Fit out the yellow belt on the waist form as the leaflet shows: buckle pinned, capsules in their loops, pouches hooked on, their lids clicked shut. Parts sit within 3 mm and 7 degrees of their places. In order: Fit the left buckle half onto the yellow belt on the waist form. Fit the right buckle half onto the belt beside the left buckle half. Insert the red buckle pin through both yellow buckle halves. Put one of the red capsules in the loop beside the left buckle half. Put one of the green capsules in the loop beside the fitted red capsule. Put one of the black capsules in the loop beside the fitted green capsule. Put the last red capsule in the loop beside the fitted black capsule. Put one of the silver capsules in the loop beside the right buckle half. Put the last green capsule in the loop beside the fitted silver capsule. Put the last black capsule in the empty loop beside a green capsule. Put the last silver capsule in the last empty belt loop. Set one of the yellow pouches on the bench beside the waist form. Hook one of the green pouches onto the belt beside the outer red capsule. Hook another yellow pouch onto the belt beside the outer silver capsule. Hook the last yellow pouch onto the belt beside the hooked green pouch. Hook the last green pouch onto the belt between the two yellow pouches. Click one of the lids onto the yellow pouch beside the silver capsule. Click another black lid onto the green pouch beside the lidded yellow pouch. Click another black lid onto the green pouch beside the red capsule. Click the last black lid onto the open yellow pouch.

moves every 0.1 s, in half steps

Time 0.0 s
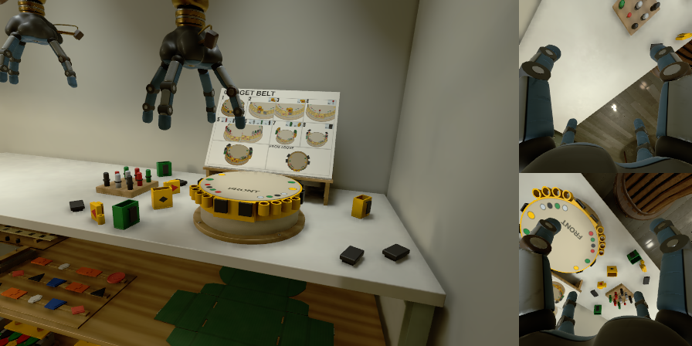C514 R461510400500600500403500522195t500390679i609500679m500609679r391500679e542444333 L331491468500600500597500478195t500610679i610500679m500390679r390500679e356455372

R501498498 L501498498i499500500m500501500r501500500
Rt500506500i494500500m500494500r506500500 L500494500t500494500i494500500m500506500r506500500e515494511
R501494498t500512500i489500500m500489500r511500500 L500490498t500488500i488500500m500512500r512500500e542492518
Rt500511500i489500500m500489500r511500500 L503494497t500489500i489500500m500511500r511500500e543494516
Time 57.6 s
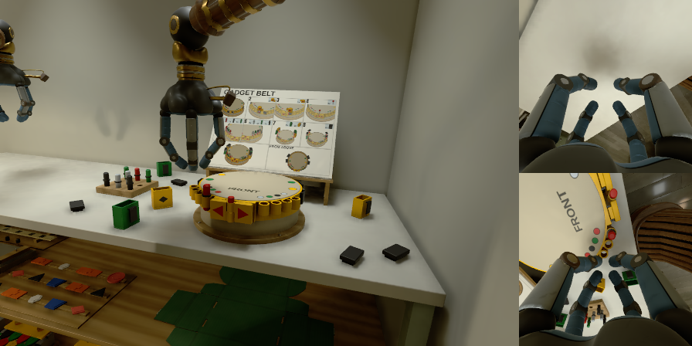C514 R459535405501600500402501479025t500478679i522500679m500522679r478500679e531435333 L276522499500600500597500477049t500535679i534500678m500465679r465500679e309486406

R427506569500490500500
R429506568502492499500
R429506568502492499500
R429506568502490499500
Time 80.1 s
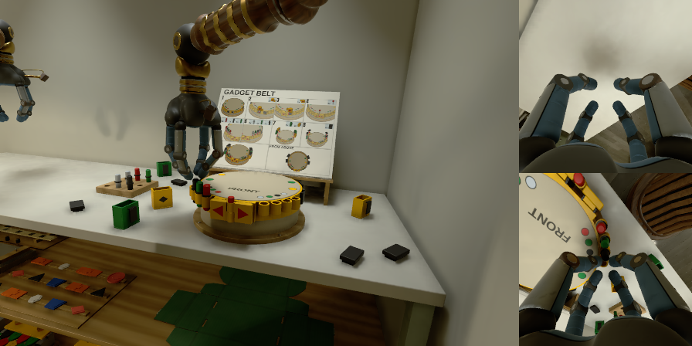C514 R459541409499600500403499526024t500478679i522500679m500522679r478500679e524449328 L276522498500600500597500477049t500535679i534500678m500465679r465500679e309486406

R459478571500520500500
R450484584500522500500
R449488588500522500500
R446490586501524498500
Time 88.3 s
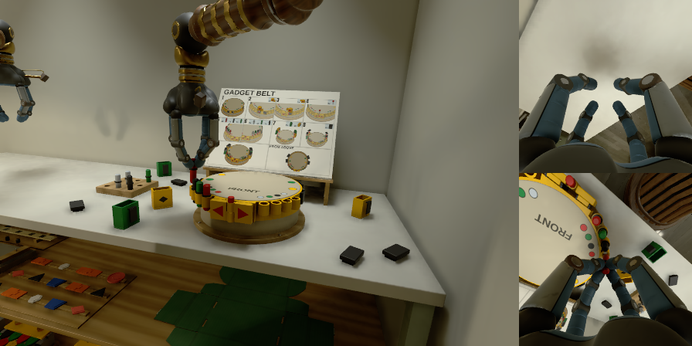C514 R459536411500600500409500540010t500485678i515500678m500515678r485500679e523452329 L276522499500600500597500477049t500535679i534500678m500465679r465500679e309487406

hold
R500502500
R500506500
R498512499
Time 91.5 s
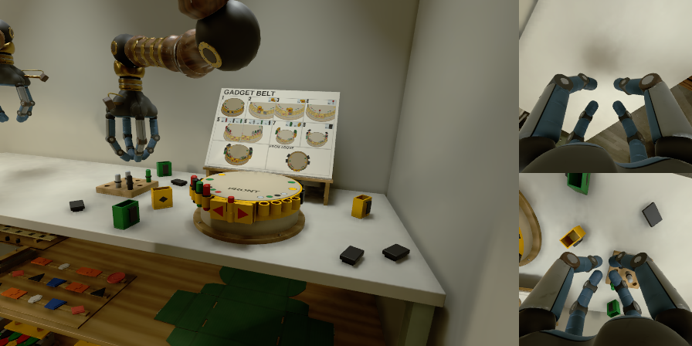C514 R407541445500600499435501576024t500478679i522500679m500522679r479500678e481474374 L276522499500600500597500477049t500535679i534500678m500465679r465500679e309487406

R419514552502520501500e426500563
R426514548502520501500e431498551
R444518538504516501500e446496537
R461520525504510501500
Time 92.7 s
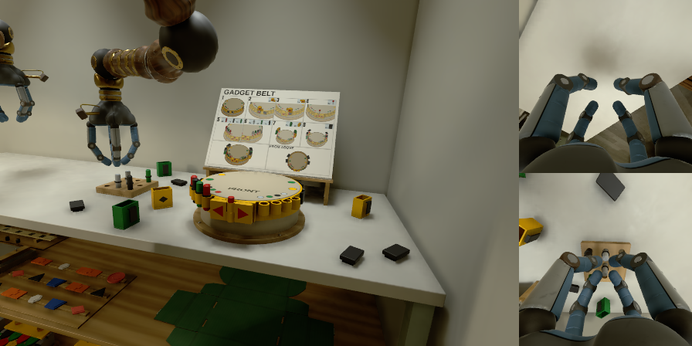C514 R387548458500600500448501586024t500478679i522500679m500522679r479500678e463474386 L275522499500600500597500477049t500535679i534500678m500465679r465500679e309487406

hold
hold
R503498497
hold
R503498497
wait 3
R501504498
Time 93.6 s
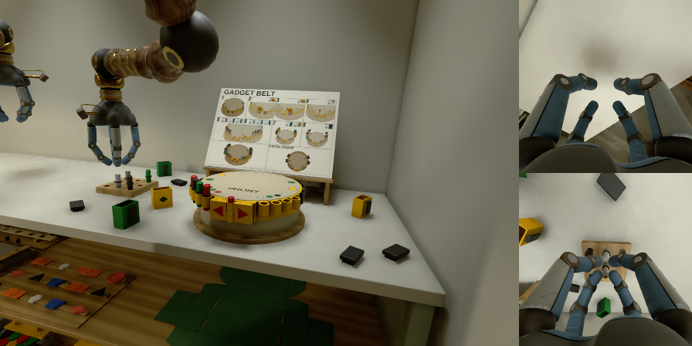C514 R388548458500600500448501586024t500478679i522500679m500522679r479500678e464474386 L275522499500600500597500477049t500535679i534500678m500465679r465500679e309487406

R501512498
R501522498501502502500
R499528498
R499530498
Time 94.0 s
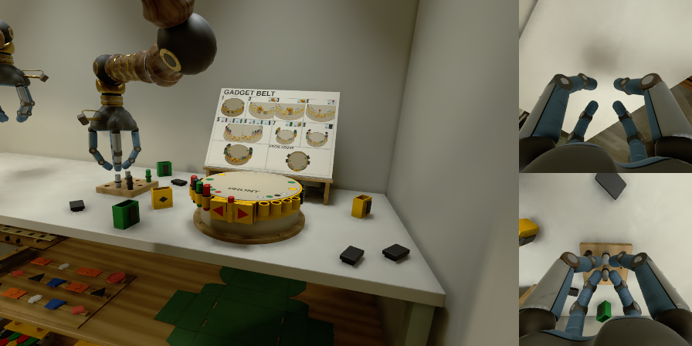C514 R388552458500600500449500586024t500478679i522500679m500522679r479500678e463475385 L275522499500600500597500477049t500535679i534500678m500465679r465500679e309487406

R501530498
R501526498
R501522498502500499500t500503500i498500500m500497500r502500501
R501514498t500505500i495500500m500495500r504500501
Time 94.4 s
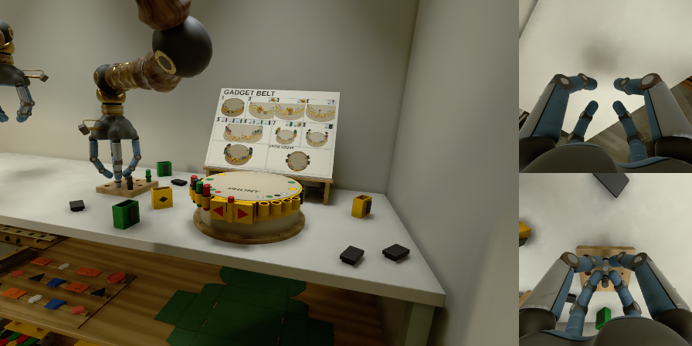C514 R388559458500600499449500586024t500478679i522500679m500522679r479500678e461476384 L275522499500600500597500477049t500535679i534500678m500465679r465500679e309487406

R503508495t500505500m500494500r505500500
Rt500505500i495500500m500494500r506500500
Rt500505500i495500500m500494500r506500500
R501498498t500500499i499500500m500499499r506500500
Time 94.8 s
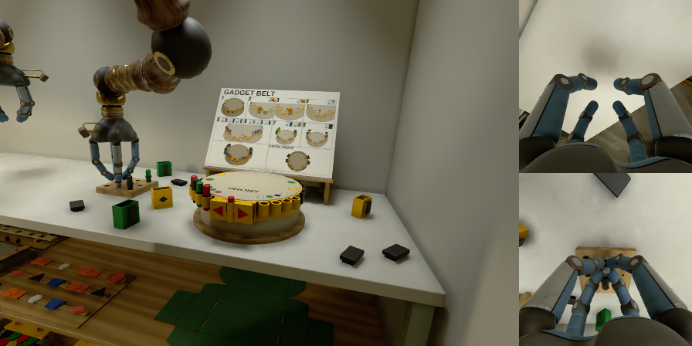C514 R388560458500600500449500586013t500484679i517500679m500517680r484500680e461477384 L275522499500600500597500477049t500535679i534500678m500465679r465500679e309487406

Rt500504498i495500497m500494496r505500497
R501498498t500509495i488500493m500487492r511500492
R501488498t500512494i483500490m500482490r515501490
R501474498t500509495i487500493m500486493r512501493e507488511
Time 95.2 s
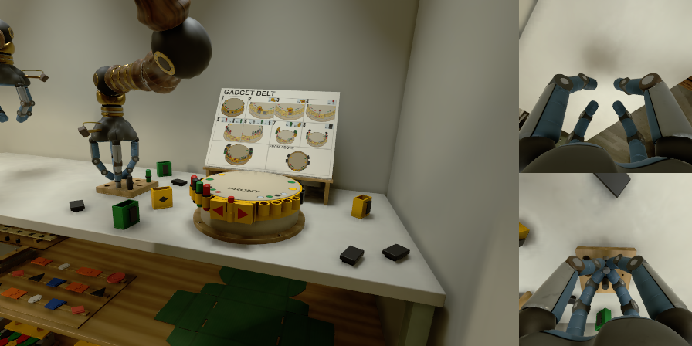C514 R388559458500600500449500586010t500485679i516500679m500516679r486499679e461477384 L275522499500600500597500477049t500535679i534500678m500465679r465500679e309487406

R507454496e516486512
R515438494500498500500i487500493m500486492r512501493e522486507
R534438487t500509495i486500492m500484491r513501492e534488495
R554446478498496501500t500510494i484500491m500482490r515501491
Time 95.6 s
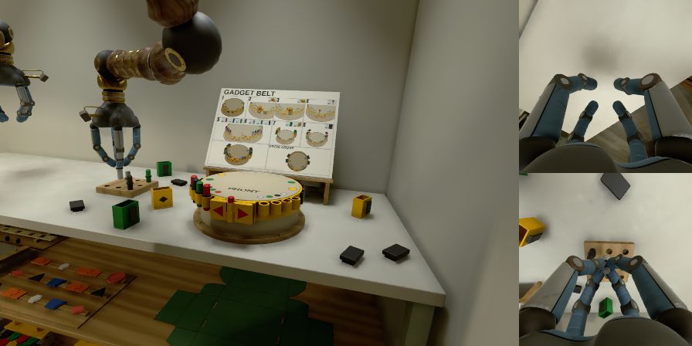C514 R391548457500600501448499586010t500486679i516500679m500516679r486500679e467474384 L275522499500600500597500477049t500535679i534500678m500465679r465500679e309487406

R575460470498494501500t500512493i482500489m500481489r517501490
R591470468500492500500
R598476464500492500500m501481489e568492453
R600480463498492499500
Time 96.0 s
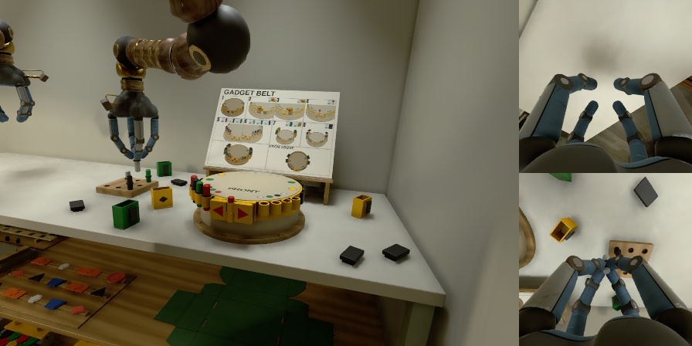C514 R410540450499600501444498583010t500486678i516500678m500516679r486500678e481474373 L276522499500600500597500477049t500535679i534500678m500465679r465500679e309487406

R601480465498492499500
R598480464498492499500
R598480462498492499500e561480449
R597480460498492499500e561476447
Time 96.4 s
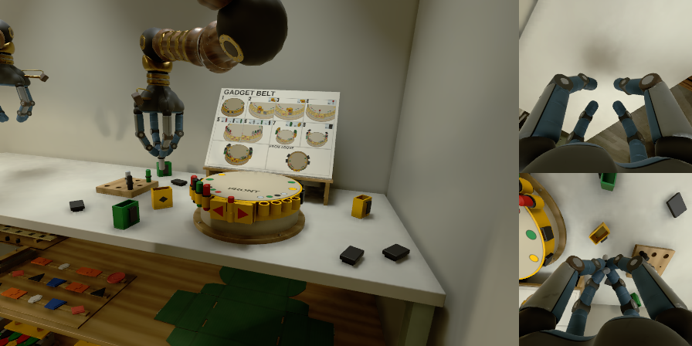C514 R431536443500600501439499579010t500486678i516500678m500516679r486500678e496472359 L276522499500600500597500477049t500535679i534500678m500465679r465500679e309487406

R593484453498492501500e557478440
R589488446498492501500
R585492438498492499500
R581496431498492499500
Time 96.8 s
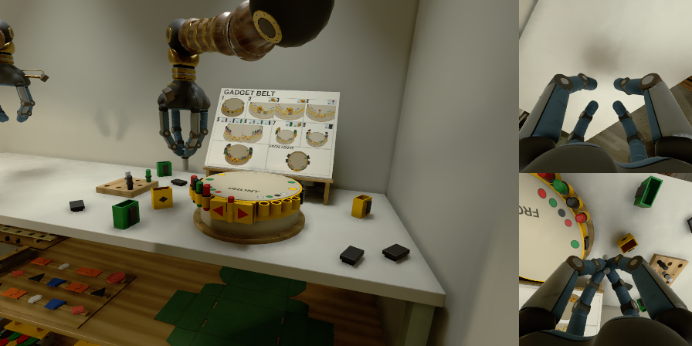C514 R449534433499600501434499575010t500486678i516500678m500516679r486500678e508467343 L276522499500600500597500477049t500535679i534500678m500465679r465500679e309487406

R578498428498492499500
R578496428498492501500
R579496430498492501500
R579496430498492499500
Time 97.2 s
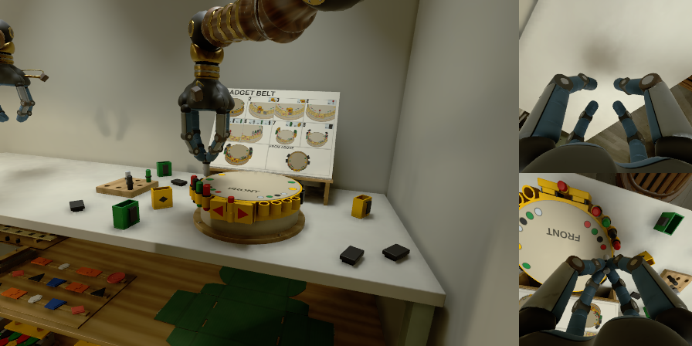C514 R468533416499600501429499571010t500486678i516500678m500516679r486500678e516461322 L276522498500600500597500477049t500535679i534500678m500465679r465500679e309487406

R576498428498492499500
R574496429500492500500
R576496428500492500500
R576496428498492501500
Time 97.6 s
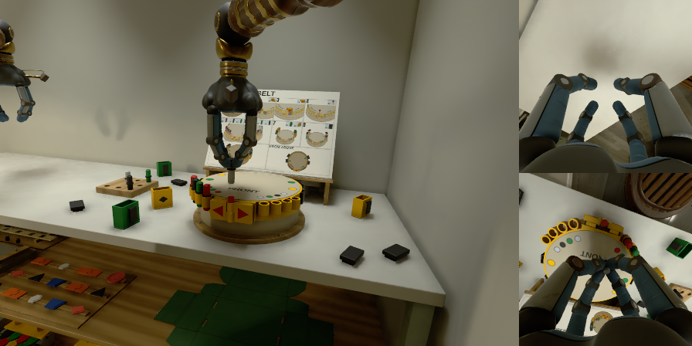C514 R483533402500600501425499566010t500486678i516500678m500516679r486500678e521452302 L276522499500600500597500477049t500535679i534500678m500465679r465500679e309487406

R573500433498492501500
R565502440500494500500e509456440
R549508452500496500500e517448462
R535512466498496499500e524448488
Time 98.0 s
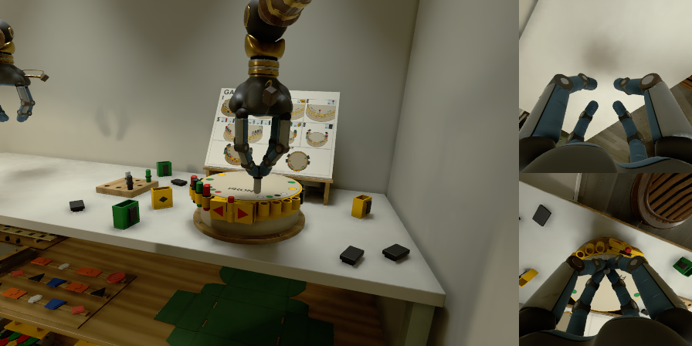C514 R500534387499600501422499562010t500486678i516500678m500516679r486500678e524441287 L276522498500600500597500477049t500535679i534500678m500465679r465500679e309486406

R518512483e520462505
R504510493e515476511
Re509488510
hold
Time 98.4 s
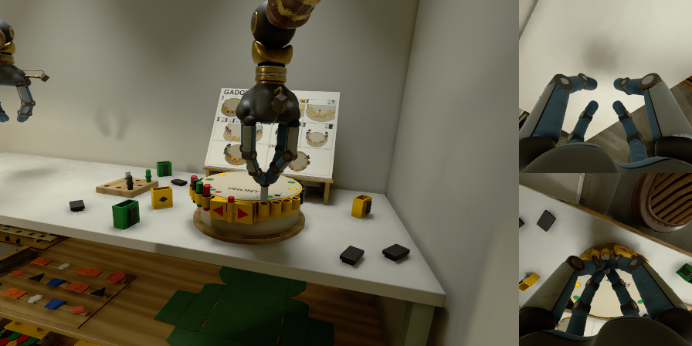C514 R503536385500600500421500561010t500486678i516500678m500516679r486500678e527435288 L276522499500600500597500477049t500535679i534500678m500465679r465500679e309486406

R498498499
hold
R498498499
Ri482499489m502481489r516502490
